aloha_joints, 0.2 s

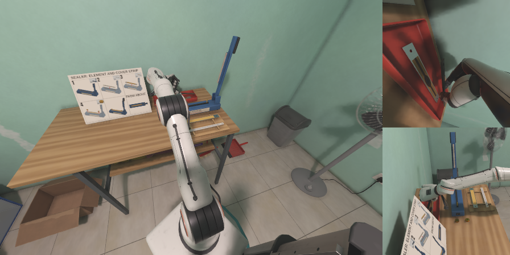R joints 22 46 55 -68 57 -2, 754 -464 65, -30 -64 -71, 91 -42 0, 2, tips 21 50 176, 23 82 178, 9 64 88, -15 61 79, -31 59 72. Torso joints 344. Base. Camera 3 99 566, 53 -49 -69, -68 -73 0
[0.381, 0.796, 0.957, -1.184, 0.986, -0.038, 0.02, 0.021, 0.050, 0.176, 0.023, 0.082, 0.178, 0.009, 0.064, 0.088, -0.015, 0.061, 0.079, -0.031, 0.059, 0.072, 0.344, 0.000, 0.000, 0.000]

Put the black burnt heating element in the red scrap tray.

[0.344, 0.806, 0.944, -1.207, 1.025, -0.023, 0.00, 0.022, 0.059, 0.174, 0.024, 0.072, 0.175, 0.009, 0.064, 0.089, -0.015, 0.062, 0.078, -0.030, 0.059, 0.072, 0.344, 0.000, 0.000, 0.000]
